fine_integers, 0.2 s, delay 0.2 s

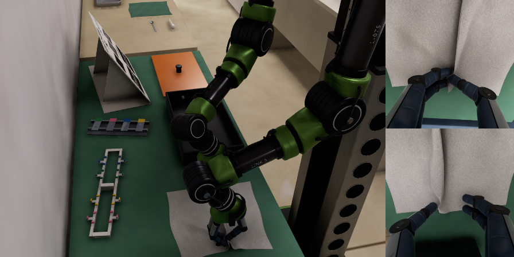R 345 61 35, 2 0 -100, 100 -5 2, 47, tips 0 -32 145, 12 32 146, -12 31 147. L 356 243 17, 0 0 -100, -100 5 0, 0, tips 0 5 139, 12 -5 144, -12 -6 143. Base. Camera 589 844 864, -19 -78 -60, -97 23 0
34508,6128,3480,22667,21577,168,4697,0,-3239,14528,1151,3195,14627,-1151,3140,14661,35627,24325,1708,-21661,22731,-23,0,0,543,13942,1152,-483,14361,-1152,-610,14339,0,0,0

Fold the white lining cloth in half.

34159,6081,1866,22559,21471,320,4522,0,-3183,14575,1151,3066,14700,-1151,3062,14709,35541,24356,1489,-21680,22739,-6,0,0,-1360,12839,1152,1415,13331,-1151,1178,13453,2,10,2
